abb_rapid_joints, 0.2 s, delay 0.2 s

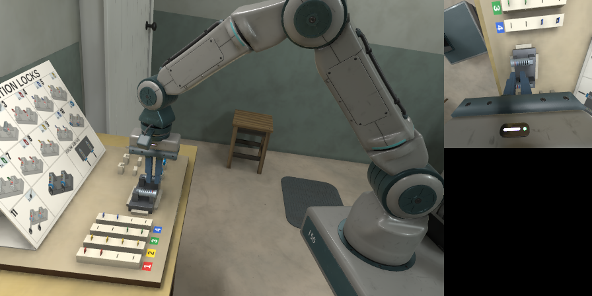R joints 15 37 -15 97 12 47 -112, 543 -231 917, 0 -1 -100, 98 -21 1, 9. Torso joints 519. Base. Camera 572 464 1390, -23 -85 -47, -97 19 14
MoveAbsJ [14.6,36.9,-15.0,97.5,11.9,46.8,-112.4], vmax, fine, tool0;
g_MoveTo 9.0;
Set_torso [518.8];
Set_base [0.0,0.0,0.0];

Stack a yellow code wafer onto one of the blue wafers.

MoveAbsJ [4.3,35.5,-15.5,100.6,12.2,45.4,-103.3], vmax, fine, tool0;
g_MoveTo 9.5;
